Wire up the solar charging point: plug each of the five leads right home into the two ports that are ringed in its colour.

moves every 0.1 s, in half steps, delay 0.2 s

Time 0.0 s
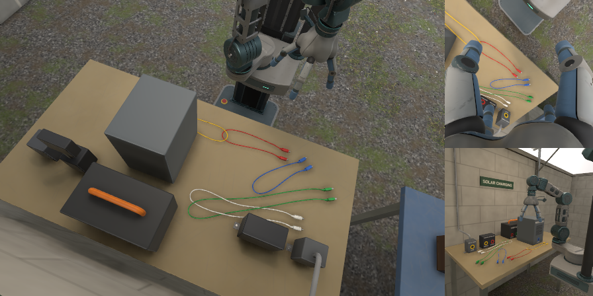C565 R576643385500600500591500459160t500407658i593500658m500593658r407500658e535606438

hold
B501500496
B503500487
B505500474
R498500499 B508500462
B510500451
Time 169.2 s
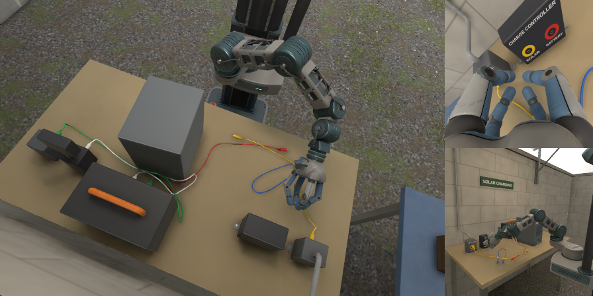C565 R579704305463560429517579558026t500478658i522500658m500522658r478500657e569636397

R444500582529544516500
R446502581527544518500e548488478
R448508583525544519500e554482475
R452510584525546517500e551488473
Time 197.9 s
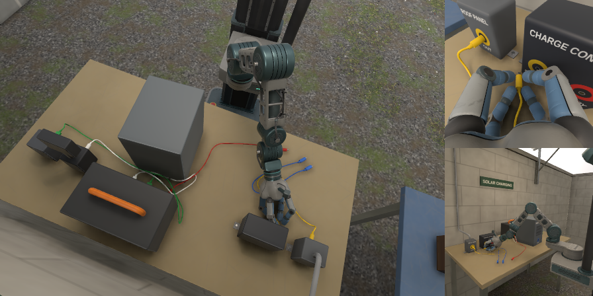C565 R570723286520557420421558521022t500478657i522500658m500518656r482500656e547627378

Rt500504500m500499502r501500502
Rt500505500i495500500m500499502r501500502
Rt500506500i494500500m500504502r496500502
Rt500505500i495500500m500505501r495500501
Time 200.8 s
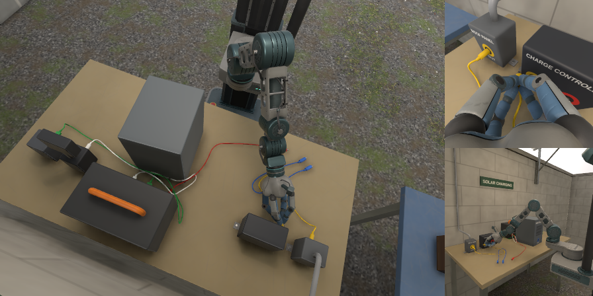C565 R570713286520558421421557522003t500492660i510500660m500514656r486500656e546621383

R508500508503510503500
R516498517504524509500
R524492523506534517500t500511494i484500491m500494497r506500497
R522490521506542523500
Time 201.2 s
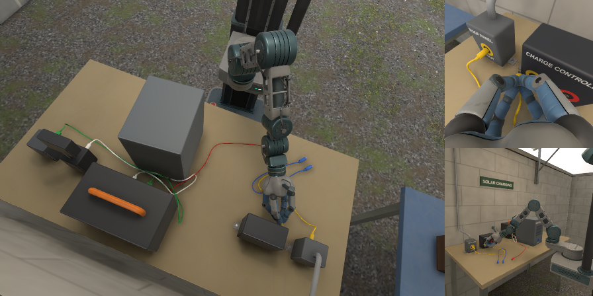C565 R571713287512559420422555529003t500492660i510500660m500514656r486500656e552620385

R510490516501546529500t500512493i482500490m500492496r508500496
R501494512495544532500t500513493i481500490m500491496r509500496
R493500504493538531500
R489506498490532525500
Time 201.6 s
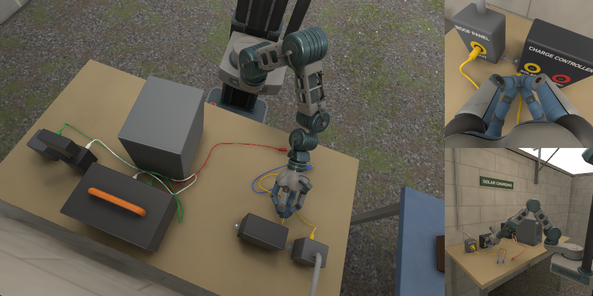C565 R573712291477559423425540553003t500492659i510500660m500514656r486500656e574622387

R488508495490524519500
R495508495493514512500
R495504497496508507500
hold
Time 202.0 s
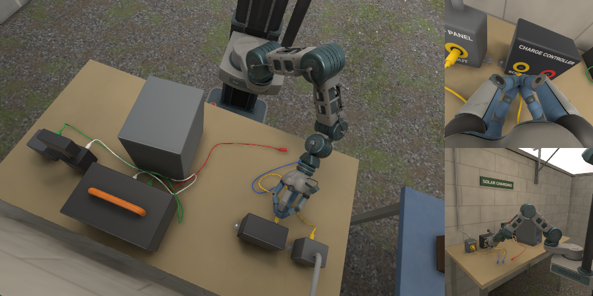C565 R570713290457550425430533563003t500492659i510500660m500514656r486500656e586631382

hold
hold
R500500498
R499500494498500500500
R498500492
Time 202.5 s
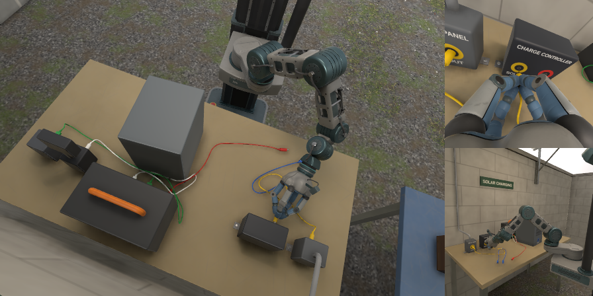C565 R570713290455549426430533564003t500492659i510500660m500514656r486500656e587632382

R498502492
R497500495
R497500495
R499500494
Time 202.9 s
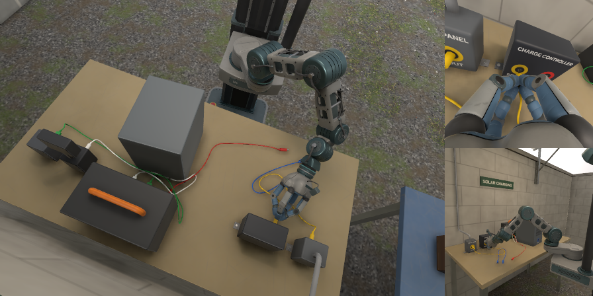C565 R570713289454548425430533564003t500492659i510500660m500514656r486500656e587633381

R499500494
hold
hold
R494500493500502502500t500514492i479500488m500489494r511500494
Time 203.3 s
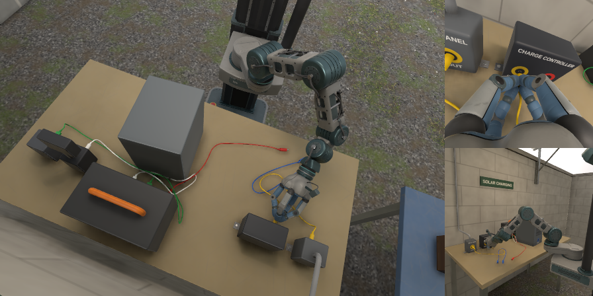C565 R569713288454548425430533564003t500492659i510500660m500514656r486500656e587633381

R491500488t500516491i477500486m500487493r513500493
R490500484m500488493
R489498482t500515492i477500487m500488494r512500494
R489498480t500516491i477500486m500487493r513500493
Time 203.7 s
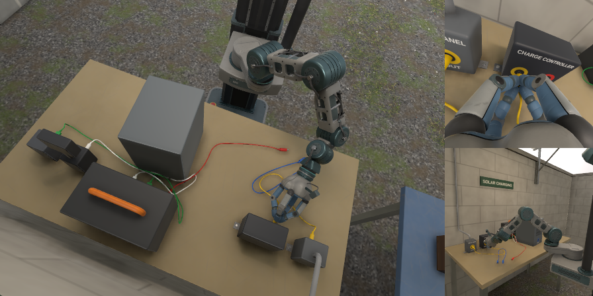C565 R569713287453549426431532565003t500492659i510500660m500513656r487500656e587634380

R488500476
R487500479
hold
hold
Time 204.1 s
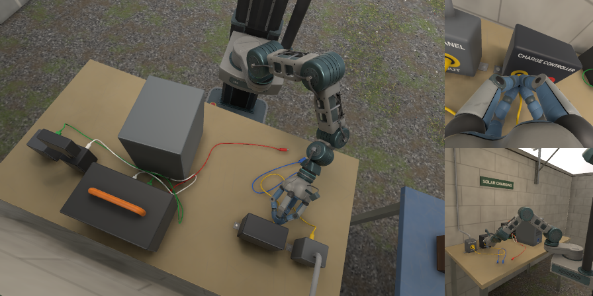C565 R568713285453549426431532565003t500492659i510500660m500514655r487500655e586635379

R494500491t500513492i480500487m500489494r511500494
R499500496t500503496i492500493m500496498r504500498
R501500498t500492498i506500497m500504501r496500501
Rt500488499i511500498m500507502r493500502
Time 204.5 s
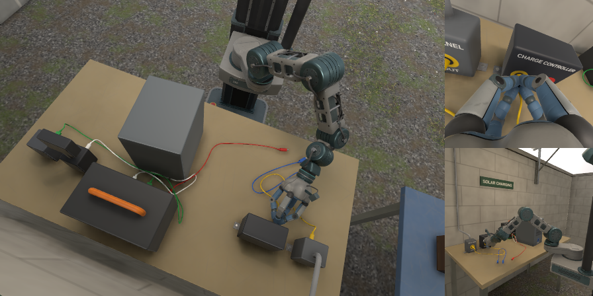C565 R568713285453549426431532565004t500491659i510500659m500514655r487500655e587635379

R500500498m500507502r493500502
R500500500m500507502r493500502
R503494503m500505502r496500501
R507484504i501500500m500501501r499500500
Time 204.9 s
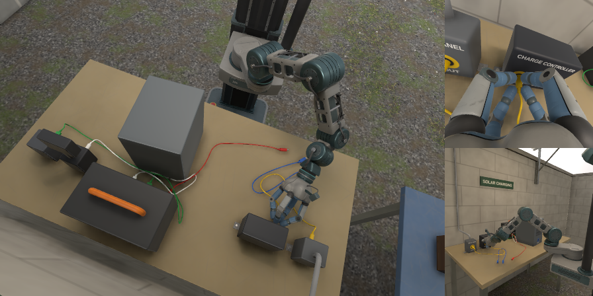C565 R568713285453548426431532565022t500480658i520500657m500520657r480500657e587635379

R514476507m500499500r501500500
R515472511502496500500t500499500i501500500m500499500r499500500
R509472518504484499500r499500500
R496476528507470496500t500499500r499500500
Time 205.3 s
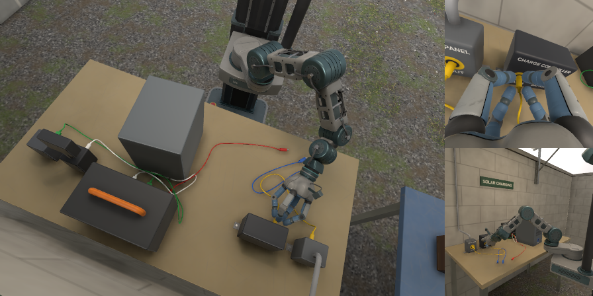C565 R571708287454549425430532564024t500479658i521500657m500522658r479500657e587631382

R493482539511458495500
R493486547515452494500
R495492555517450492500
R494496559515450492500
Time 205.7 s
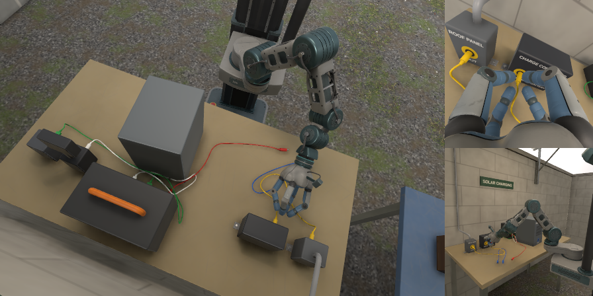C565 R571704294478555420415530544024t500478658i522500657m500522658r478500657e572618392

R495500565514450490500
R499502570514450488500
R500504574514450488500
R503508580514450488500
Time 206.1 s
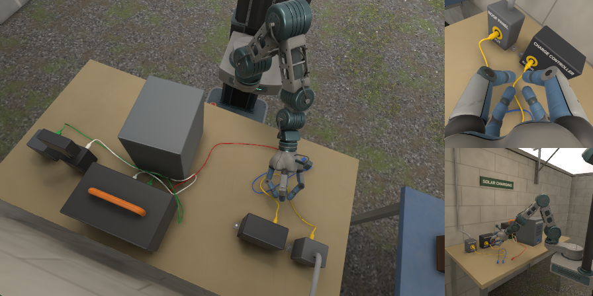C565 R571704308510564423407532515025t500478658i522500657m500522658r478500657e550609404

R508508583512450489500
R508508584510448489500
R510508584508448490500
R512508584508448490500
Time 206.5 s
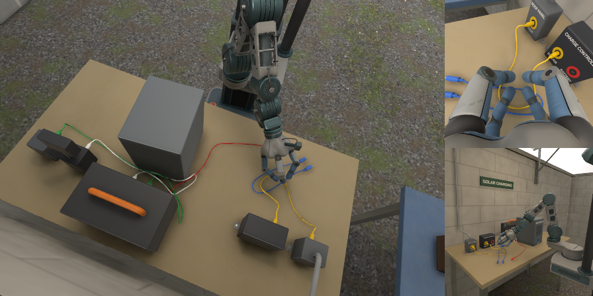C565 R574706326540567438409539484025t500478658i522500657m500522658r478500657e532608411

R514510581508448490500
R512514575508446490500
R510518567510446491500
R509520562510448491500
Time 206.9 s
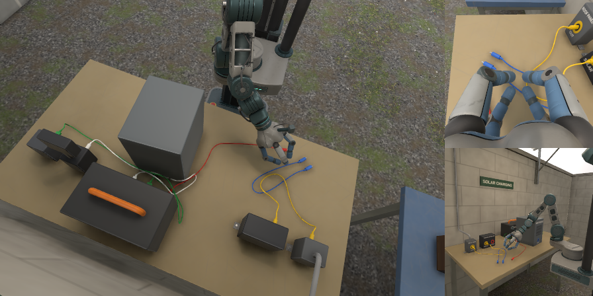C565 R577708344564567461424546454025t500478658i522500657m500522658r478500657e522610409

R504522550508456492500
R499522539508464492500
R498518527507474494500
R500512518505482497500
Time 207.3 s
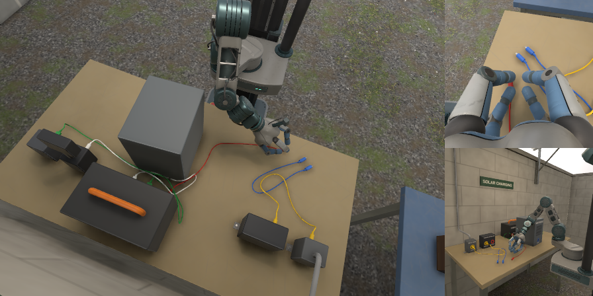C565 R578713356576564488445553435024t500478658i522500657m500522658r478500657e516616400

R500506510504490499500
hold
hold
hold
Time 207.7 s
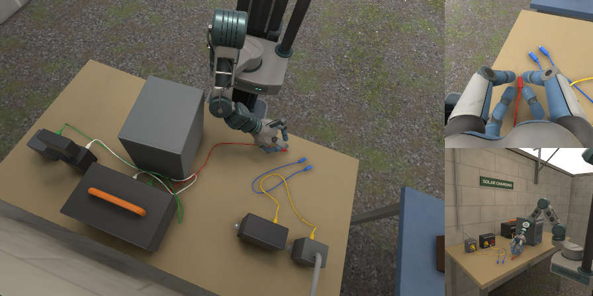C565 R578714359577564496451555432024t500478658i522500657m500522658r478500657e515618397

R505514497500498500500
R511528493499496502500
R511534493
R510530498
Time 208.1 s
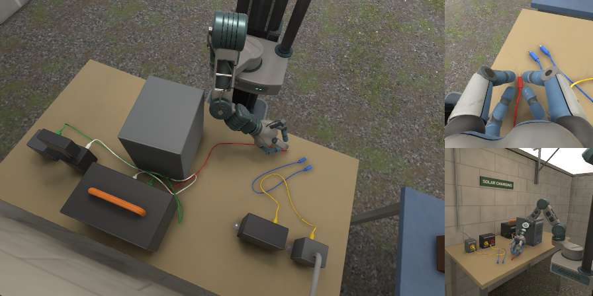C565 R579717358577564497452555431024t500478658i522500657m500522658r478500657e516620394

R504526499
R500522500
R498516500
R498516500m500502500
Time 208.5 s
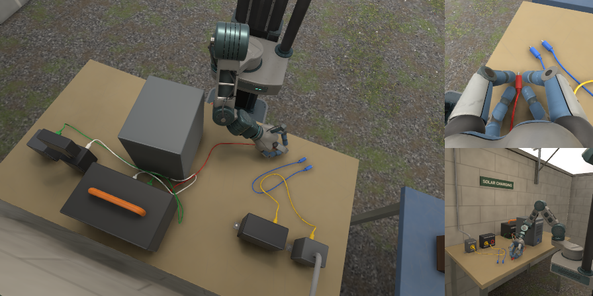C565 R581723358577564497452554431023t500478658i522500657m500520657r479500657e517623390

Rt500506500i495500500m500497501r502500501
R500512500
Rt500506500i495500500m500504502r495500503
Rt500506499i495500500
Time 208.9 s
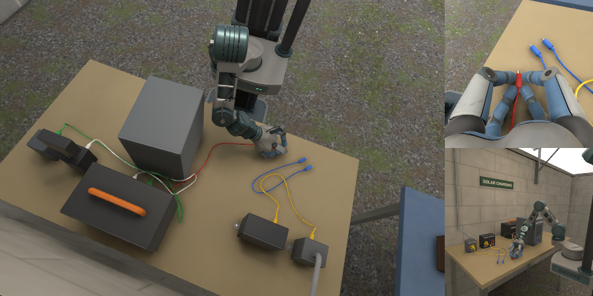C565 R580724358577564497452554431013t500482658i519500657m500515656r485500655e517624389

Rt500506500i495500500r493500502
Rt500505500i495500500
Rt500505500i495500500
Rt500506500i495500500
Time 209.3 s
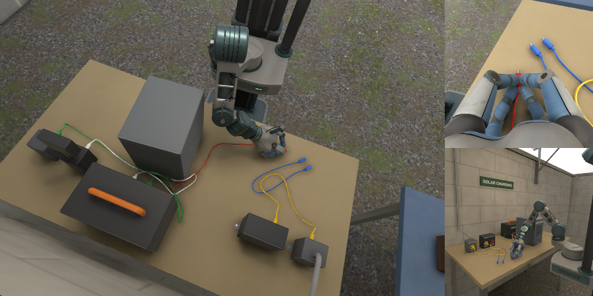C565 R580724358577564497452554431007t500489658i513500658m500515655r485500655e517624389

Rt500506499i494500499
Rt500507499i493500499
Rt500503498i492500498
Rt500502498i491500498
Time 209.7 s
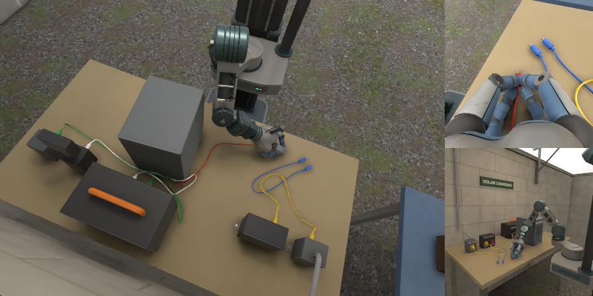C565 R581724358577564497452554431005t500492660i512500660m500515655r484500655e517624389

Ri490500498
Rt500508497i490500495m500500501r498500501
Rt500512495i486500491m500496498r503500499
Rt500513494i485500490m500494497r505500498
Rt500510495i488500493m500497499r502500500
hold
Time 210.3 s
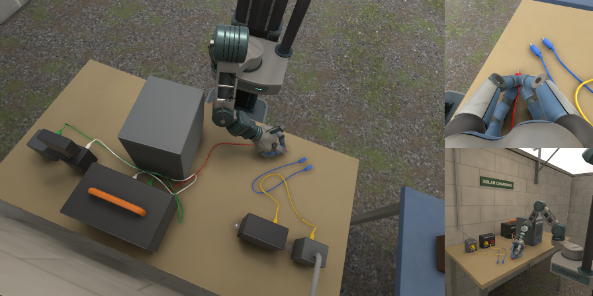C565 R580724358577564497452554431004t500492659i511500660m500514655r485500654e517624389

hold
R500502500
R500496500
R500488500
R500482500i487500493
R500474502i488500494m500498499r501500499
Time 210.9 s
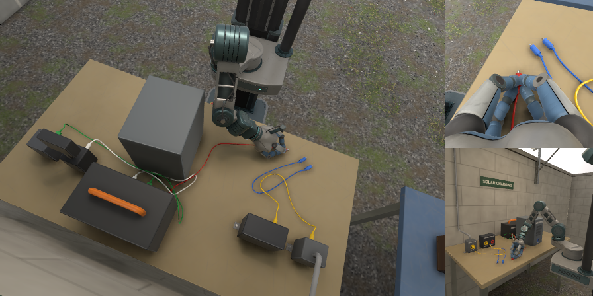C565 R580723358576564497452554431004t500492659i511500660m500515656r485500655e517623390

R500468500t500508497i489500495m500499500r500500499
R500464500
R500464500t500508496r501500500
R500476500t500509495i487500493m500497498r503500499
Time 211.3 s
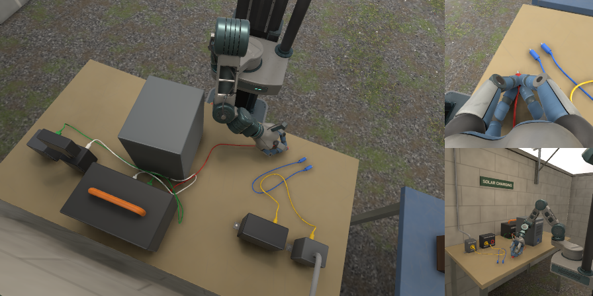C565 R580717358576564497452554431004t500492660i511500660m500515656r484500655e517619394

Rt500511494i485500492m500496498r504500499
Rt500510494i484500491m500495497r505500498
Ri483500491m500495498r505500498
Rt500510494i482500491m500495498r505500498
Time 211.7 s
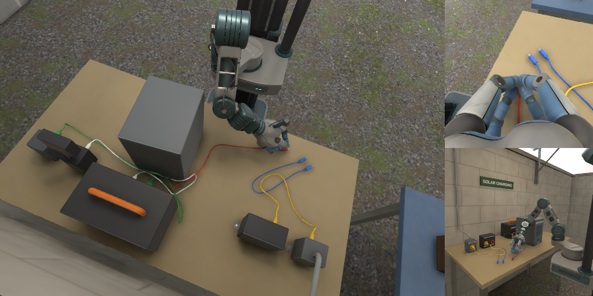C565 R580713358576564497452554431000t500493659i511500660m500511654r486500654e517617396

R494502499t500506495i486500492m500498499r503500499
R488506501t500496498i499500496m500504502r498500501
R488506501t500487498i510500497m500510503r493500502
Rt500486499i512500498m500511503r492500503
Rm500508502
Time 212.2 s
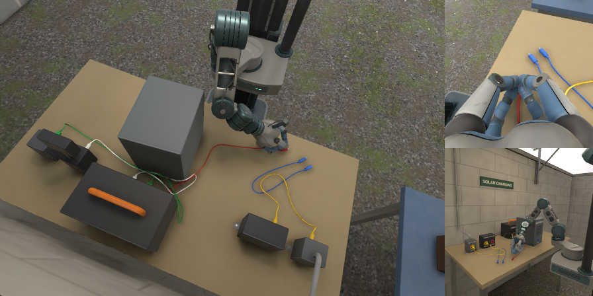C565 R579714358577564497452554431004t500490658i512500659m500512655r486500655e516618396

hold
hold
hold
R500494498499492506500
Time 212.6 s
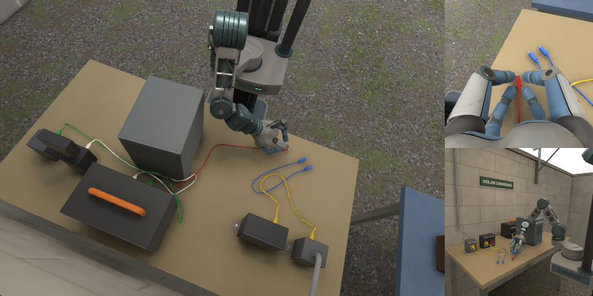C565 R579714358577564497452554431026t500477657i523500657m500522657r479500657e516618396

R497490495500484510500t500501500i499500500
R483494490501478506500
R470502487500476500500
R467508490501482494500
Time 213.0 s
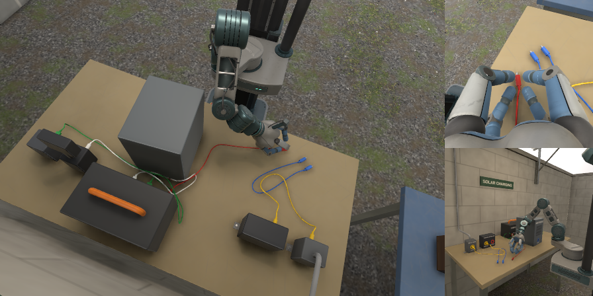C565 R577713357573568505457552426025t500478657i523500657m500522657r479500658e517618395

R474508496500488492500
R485506499501494494500
hold
R500500500
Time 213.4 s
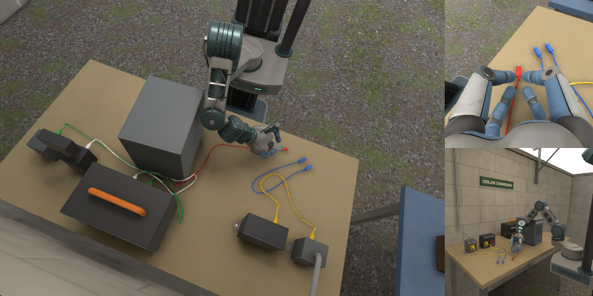C565 R571714356576564512467554423025t500478657i522500657m500522657r479500658e512623390

hold
R502500500
R513508503
R524514505
R534520506
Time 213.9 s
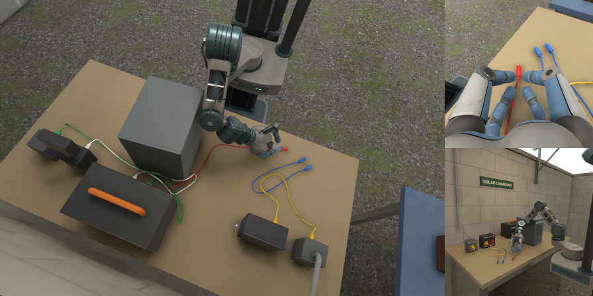C565 R572715356576564512467554423025t500478657i522500657m500522657r479500658e513624389

R539524507
R532524507
R523522503
R513518501
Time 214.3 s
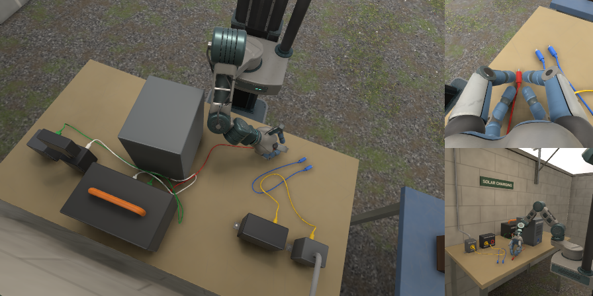C565 R579719357576564513467554423025t500478657i522500657m500522657r479500658e517625386

R504518501
R498516500
R498514500
Rr497500501
